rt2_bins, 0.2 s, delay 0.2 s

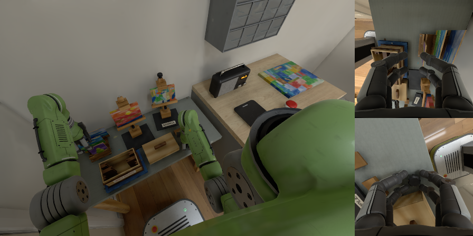R 404 -253 25, 0 -1 -100, -93 37 0, 23, tips 19 -20 146, 18 19 147, -18 19 147, -18 -19 147. L 552 201 180, -9 1 -100, 99 4 -9, 26, tips 19 20 146, 18 -21 147, -18 -21 147, -18 21 146. Base. Camera 98 -35 794, 52 -28 -81, -47 -88 0

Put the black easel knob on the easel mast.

0 128 128 128 128 128 128 222 128 132 128 128 123 128 128 123 128 128 133 128 128 128 128 128 128 128 203 128 128 128 128 128 128 128 128 128 128 128 128 128 128 128
